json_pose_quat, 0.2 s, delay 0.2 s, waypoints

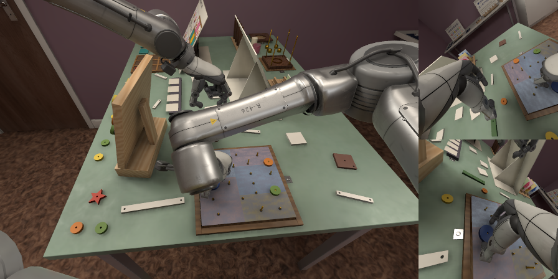R 433 76 28, -1 0 -100, 98 -21 -1, 32, tips 14 17 124, 16 84 124, 7 47 80, -11 44 71. L 601 120 163, 0 0 -100, -42 91 0, 24, tips 15 -23 122, 17 -79 124, 6 -47 80, -11 -43 71. Base. Head 12 46. Camera 134 19 516, 68 15 -72, 21 -98 0
{"right": {"position": [0.433, 0.076, 0.028], "rotation": [0.005, -0.778, -0.629, 0.002], "gripper": 0.032, "thumb": [0.014, 0.017, 0.124], "index": [0.016, 0.084, 0.124], "middle": [0.007, 0.047, 0.080], "ring": [-0.011, 0.044, 0.071]}, "left": {"position": [0.601, 0.120, 0.163], "rotation": [0.001, -0.216, 0.976, 0.000], "gripper": 0.024, "thumb": [0.015, -0.023, 0.122], "index": [0.017, -0.079, 0.124], "middle": [0.006, -0.047, 0.080], "ring": [-0.011, -0.043, 0.071]}, "base": [0.000, 0.000, 0.000], "head": [0.217, 0.801]}

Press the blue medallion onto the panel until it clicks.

{"right": {"position": [0.432, 0.076, 0.038], "rotation": [-0.001, -0.780, -0.626, -0.001], "gripper": 0.024, "thumb": [0.015, 0.023, 0.122], "index": [0.017, 0.076, 0.124]}, "left": {"position": [0.601, 0.121, 0.163], "gripper": 0.023, "thumb": [0.015, -0.023, 0.123], "index": [0.018, -0.078, 0.124], "ring": [-0.011, -0.043, 0.070]}}
